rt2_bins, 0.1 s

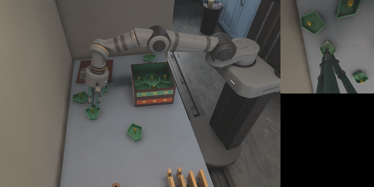R 800 -61 65, 27 8 -96, -77 -58 -26, 23. Base. Camera 792 654 856, -22 -65 -73, -95 31 0

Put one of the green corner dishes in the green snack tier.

0 130 129 123 128 128 128 209 128 128 128
